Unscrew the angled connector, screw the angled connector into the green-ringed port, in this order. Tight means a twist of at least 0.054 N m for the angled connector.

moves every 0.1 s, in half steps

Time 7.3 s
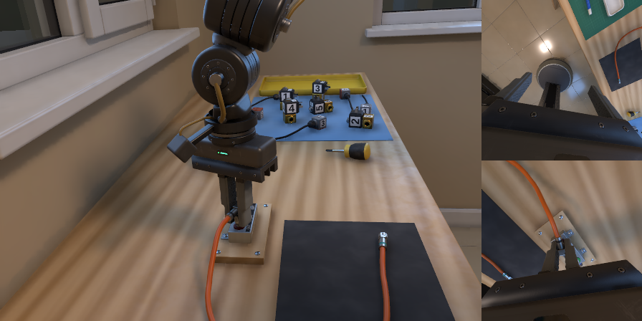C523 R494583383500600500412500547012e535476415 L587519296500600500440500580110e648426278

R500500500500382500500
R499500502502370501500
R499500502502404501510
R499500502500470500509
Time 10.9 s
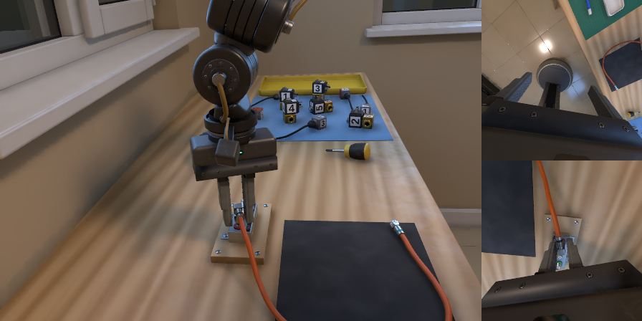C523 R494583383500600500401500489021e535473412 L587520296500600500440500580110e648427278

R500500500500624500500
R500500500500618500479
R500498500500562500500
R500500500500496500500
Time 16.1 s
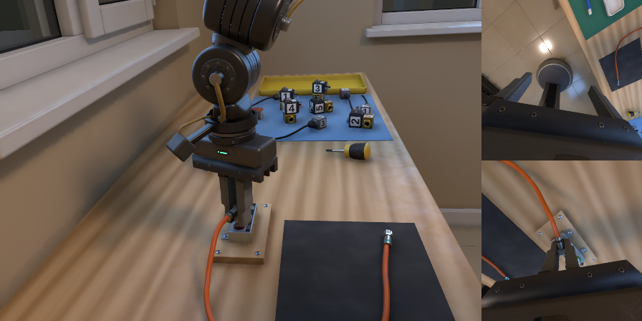C523 R494583383500600500418500557012e534477416 L587519296500600500440500580110e648427278

R500500500500432500500
R500500500500392500500
R500500500500374500500
R499500502502378501500e506474470
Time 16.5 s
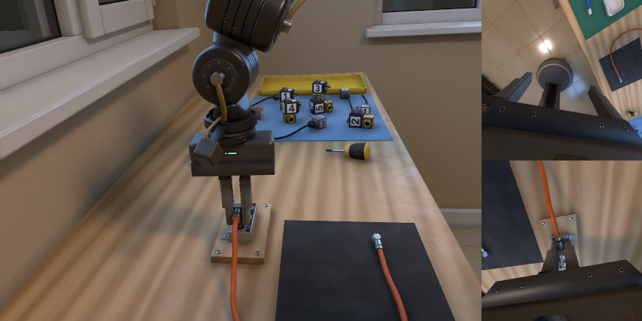C523 R494583383500600500400500497012e535474413 L587519296500600500440500580110e648427278

R499500502502422501500
R499500502500466500500
R499500502500494500500
hold
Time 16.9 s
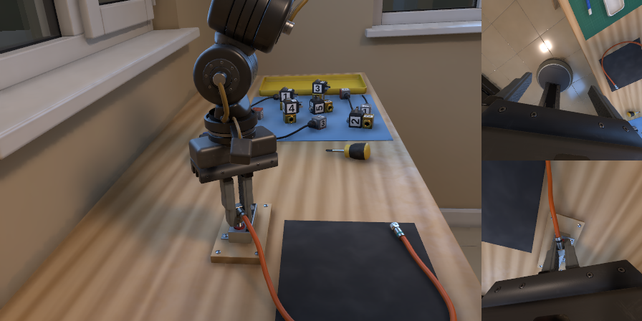C523 R494583383500600500407500463012e535471410 L587520296500600500440500580110e648427278

hold
hold
R499500502500518500510
R499498502500540500509
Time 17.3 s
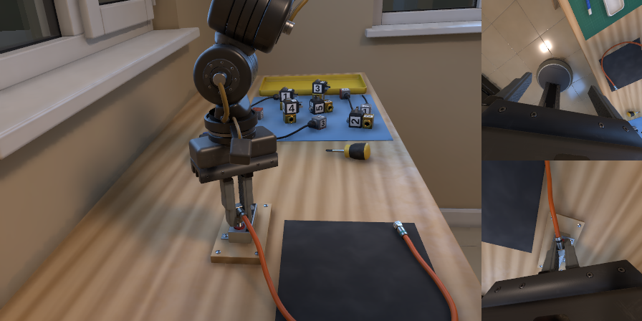C523 R494583383500600500406500466012e535472410 L587519296500600500440500580110e648427278

R500498500502576501500
R500498500500606500500
R501500498500626500500
R500500500500618500479
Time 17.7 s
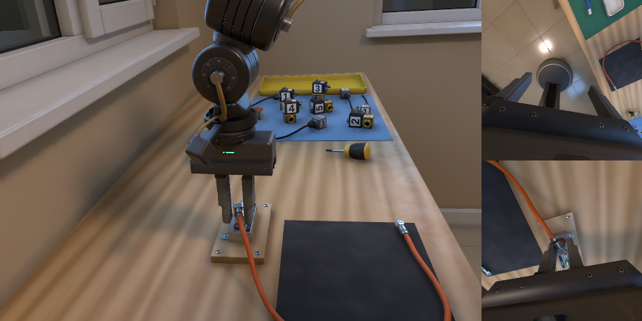C523 R494583383500600500405500531021e535475414 L587519296500600500440500580110e648427278

R500500500500562500500
R500500500500496500500
R500500500500432500500
R500500500500392500500
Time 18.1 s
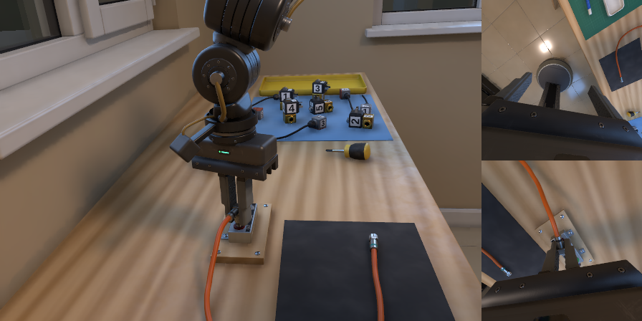C523 R494583383500600500412500548012e535475415 L587519296500600500440500580110e648427278

R500500500500374500500
R500500500500382500510
R500500500500436500500
R500500500500504500500
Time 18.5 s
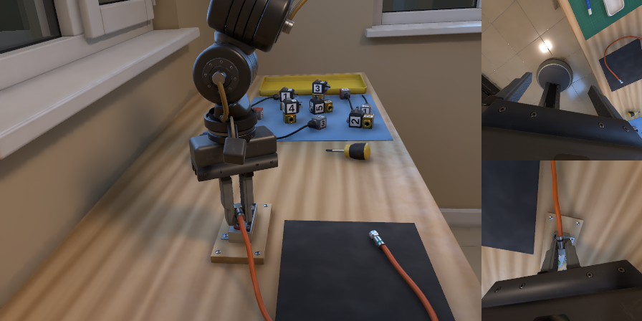C523 R494583383500600500405500469021e535472411 L587520296500600500440500580110e648427278

R500500500500568500500
R500500500500608500500
R500500500502626501500
R500500500500620500478
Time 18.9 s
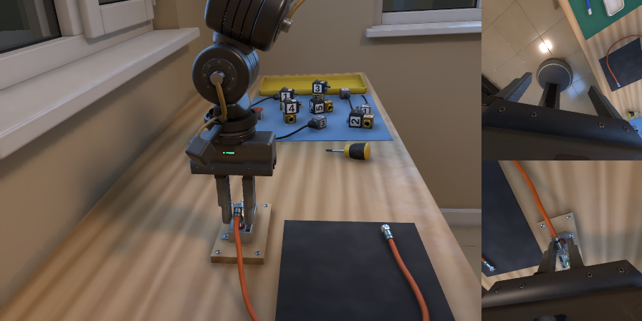C523 R494583383500600500405500531022e535475414 L587519296500600500440500580110e648427278

R500498500500562500500
R502500501500496500500
R500500500500432500500
R500500500500392500500
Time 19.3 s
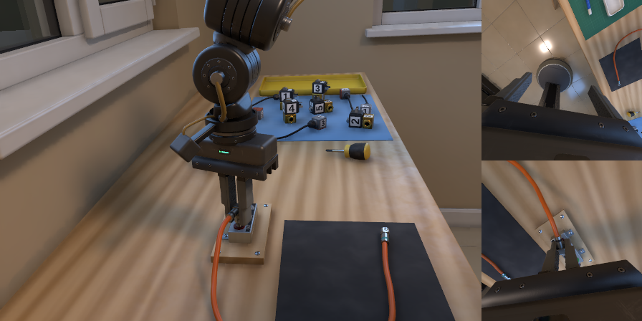C523 R494583383500600500408500540012e535475415 L587519296500600500440500580110e648427278

R500500500500372500500
R500500500500382500509
R500500500500436500500
R500500500502504501500
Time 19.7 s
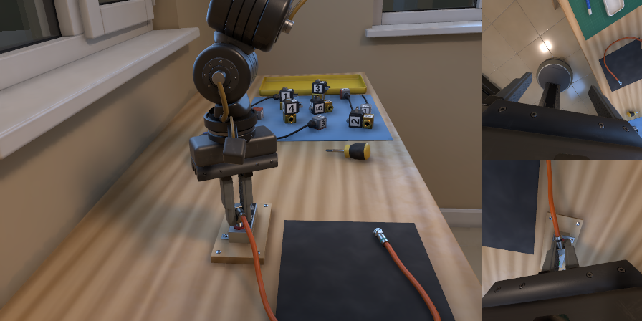C523 R494583383500600500405500469014e535472411 L587520296500600500440500580110e648427278

R500500500500568500500
R500500500500608500500
R500500500500626500500
R500500500500618500479
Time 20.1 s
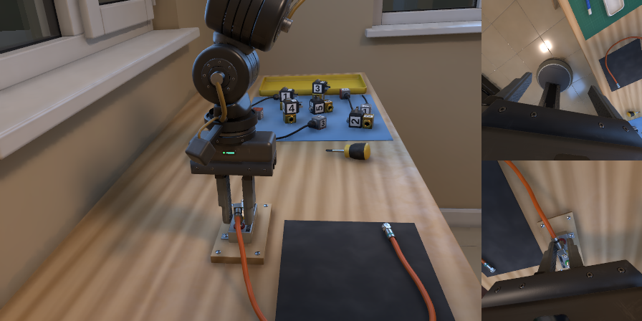C523 R494583383500600500405500531021e535475414 L587519296500600500440500580110e648427278

R500500500500562500500
R500500500500496500500
R500500500500432500500
R500500500500392500500
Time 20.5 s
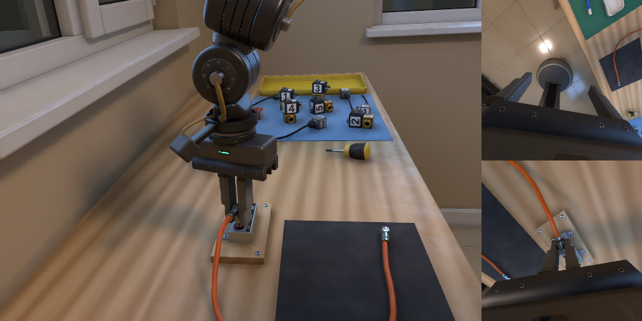C523 R494583383500600500408500540012e535476415 L587519296500600500440500580110e648427278

R500500500500374500500
R500500500500382500509
R500500500500436500500
R500500500502504501500
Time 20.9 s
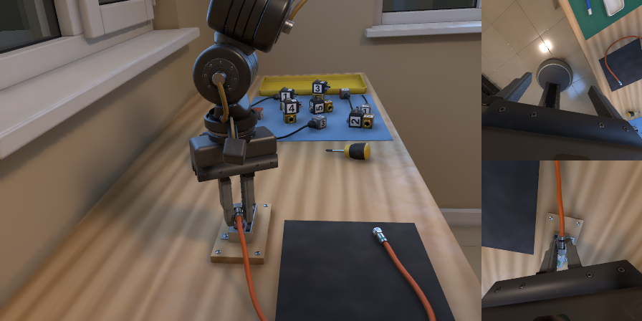C523 R494583383500600500405500469021e535472411 L587520296500600500440500580110e648427278

R500498500500568500500
R500498500500608500500
R500500500500626500500
R500500500500618500479
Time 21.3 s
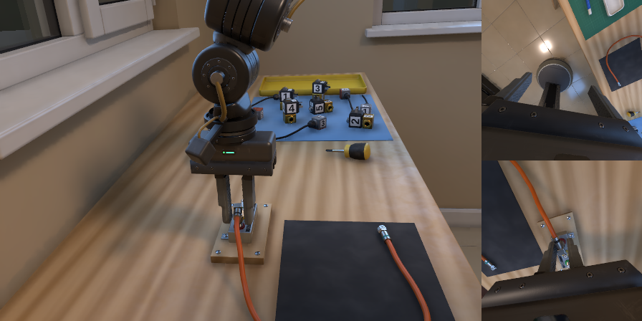C523 R494583383500600500405500531021e535475414 L587519296500600500440500580110e648427278

R500500500500564500500
R500500500500496500500
R500500500500430500500
R500500500500392500500
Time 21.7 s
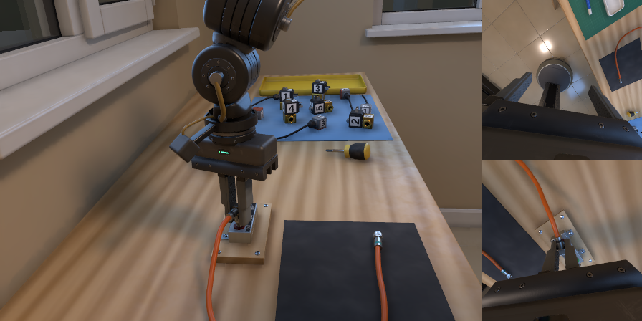C523 R494583383500600500408500540012e535476415 L587519296500600500440500580110e648427278

R500500500500374500500
R500500500500382500510
R500500500500436500509
R500500500502504501500
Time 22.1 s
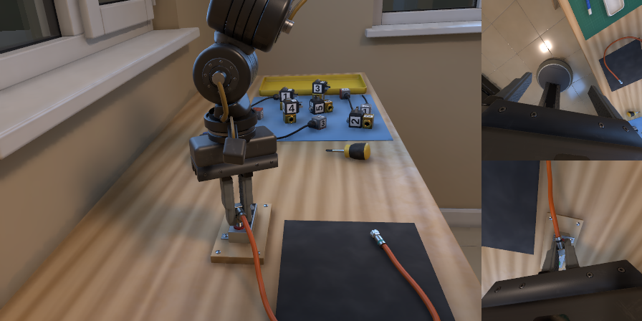C523 R494583383500600500404500471012e535472411 L587519296500600500440500580110e648427278

R500500500500568500500
R500500500500608500500
R499500502500626500500
R500500500500618500479
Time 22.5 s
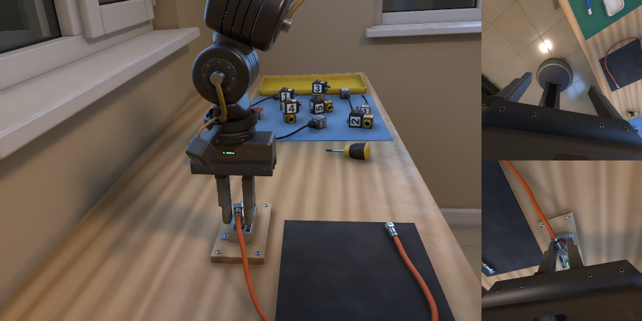C523 R494583383500600500402500520021e535475414 L587519296500600500440500580110e648427278

R500500500500564500500
R500500500500496500500
R500500500500432500500
R500500500500392500500
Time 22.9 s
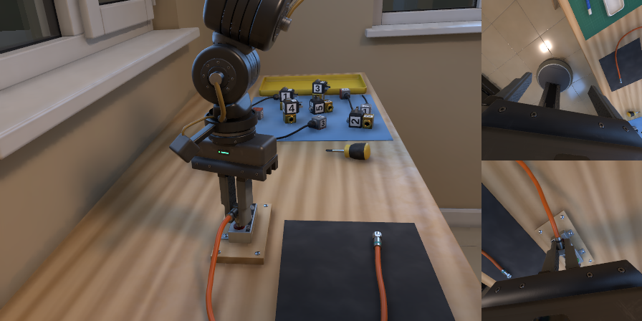C523 R494583383500600500408500540012e535476415 L587519296500600500440500580110e648427278

R500496500500374500500
R500494500500378500500
R500494500500420500500
R499494502502466501500
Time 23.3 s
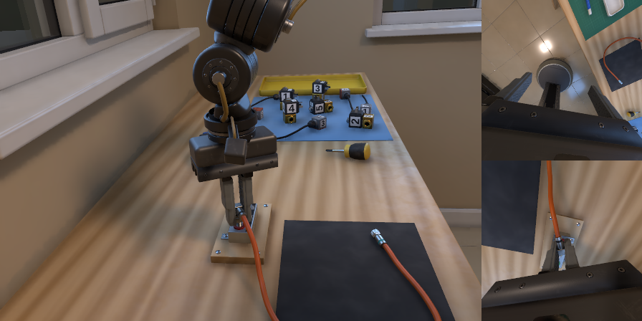C523 R494583383500600500406500466012e535472411 L586520296500600500440500580110e648427278

hold
hold
R499494502500500500500
R499494502500504500510
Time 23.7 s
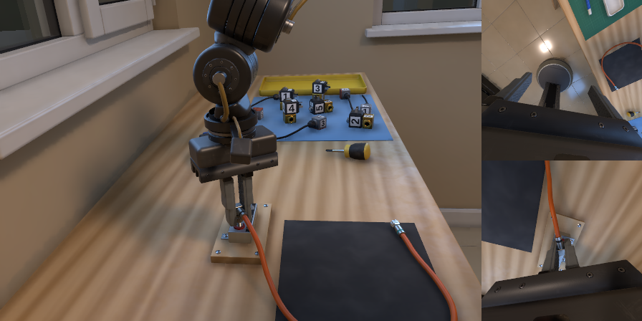C523 R494583383500600500407500463012e535471411 L586520296500600500440500580110e648427278

R499498502500520500509
R499500502502542501500
R502502501500580500500
R501502498500610500500
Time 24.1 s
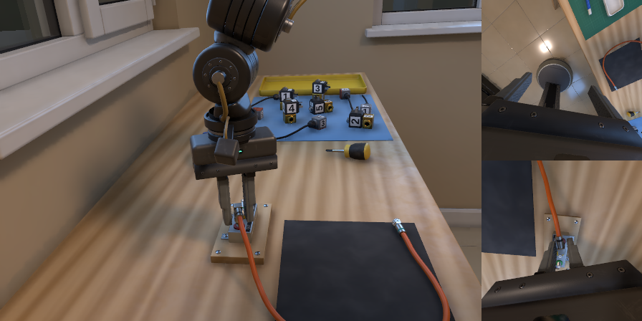C523 R494583383500600500400500491021e535473412 L587519296500600500440500580110e648427278

R500502500500626500500
R500500500500614500479
R500498500500558500500
R500498500500490500500
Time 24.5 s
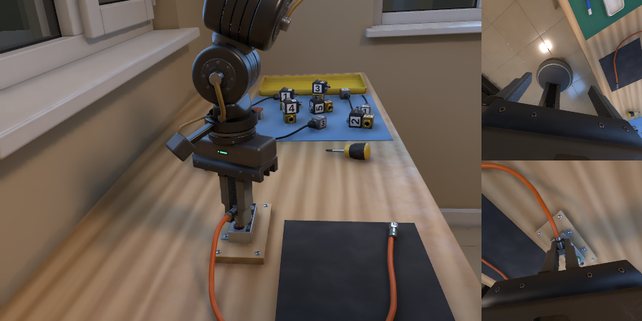C523 R494583383500600500418500557012e534477416 L587520296500600500440500580110e648427278

R500498500500426500500
R500500500500390500500
R500500500500372500500
R500498500500380500500
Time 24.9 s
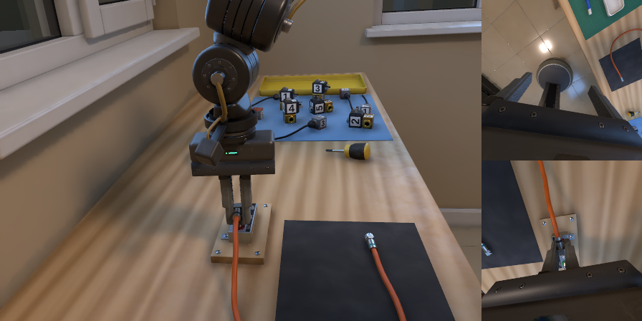C523 R494583383500600500400500495012e535473413 L587519296500600500440500580110e648427278

R500496500500424500500
R500494500
hold
hold
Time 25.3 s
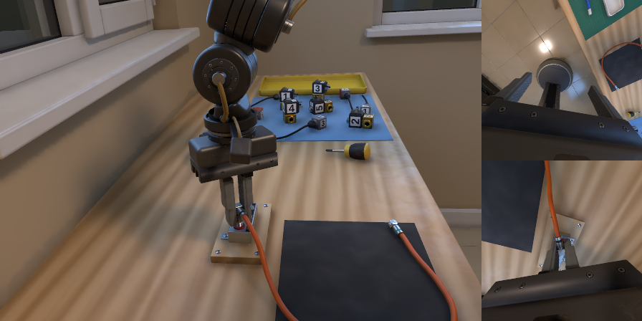C523 R494583383500600500407500463012e535472411 L586520296500600500440500580110e648427278

hold
R500496500502518501510
R500498500502540501509
R500500500500576500500
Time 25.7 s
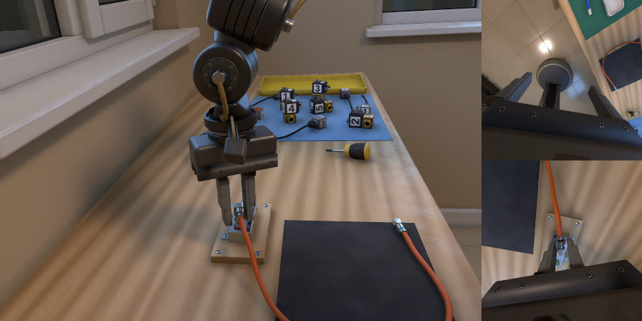C523 R494582383500600500403500475022e535472411 L587519296500600500440500580110e648427278

R502502501500606500500
R500502500500624500500
R500502500500616500479
R500500500500562500500
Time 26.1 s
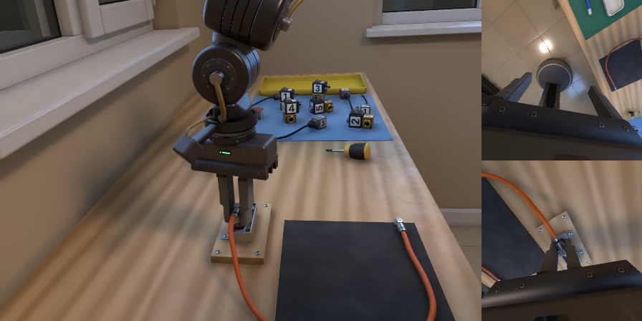C523 R494583383500600500413500549012e534476415 L587520296500600500440500580110e648427278

R502500501500496500500
R502500501500432500500
R502500501500392500500
R500500500500374500500
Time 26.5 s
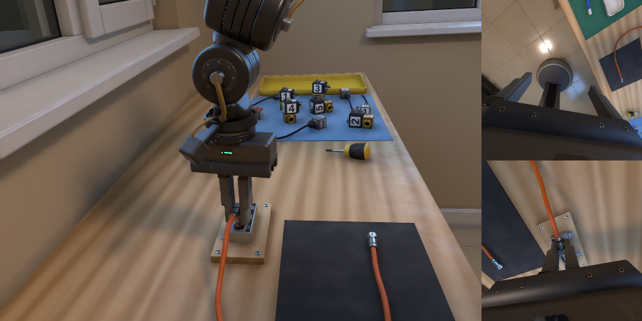C523 R494583383500600500402500519012e535474414 L587519296500600500440500580110e648427278

R500500500500380500500
R500498500500420500500
R500494500500466500500
hold
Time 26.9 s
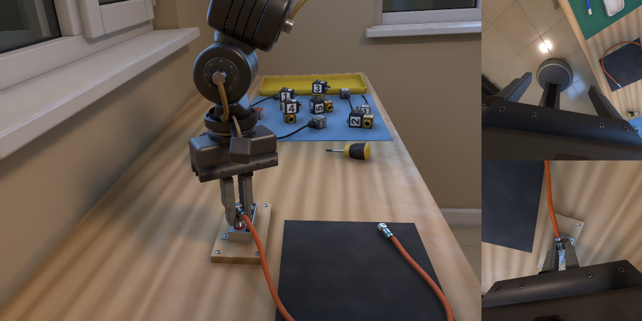C523 R494582383500600500407500463012e535471411 L587520296500600500440500580110e648427278

hold
hold
R499500502
R499498502
R499490502
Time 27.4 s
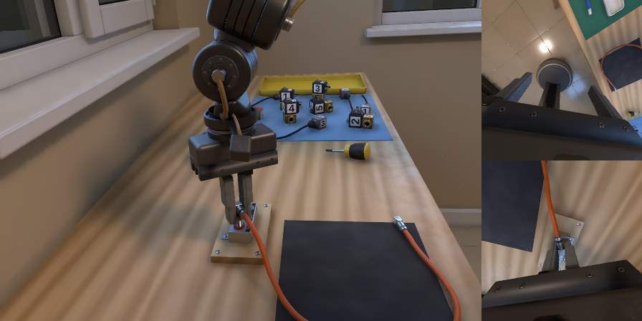C523 R494582383500600500407500463012e536471411 L587519296500600500440500580110e648427278

R499482504
R503478514
R507482529
R509488547
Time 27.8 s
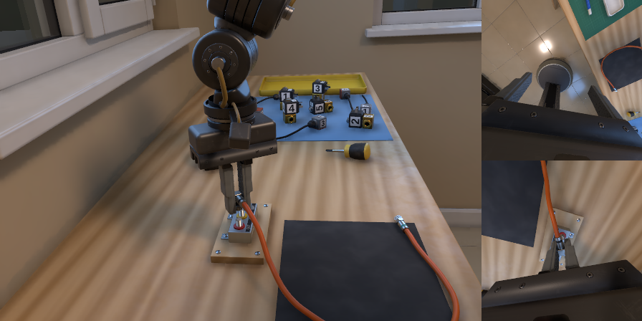C523 R494578386500600500407500463012e537468414 L586520296500600500440500580110e648427278

R511496563
R508504556e508492534
R506508538e505496521
R503508517e500502507
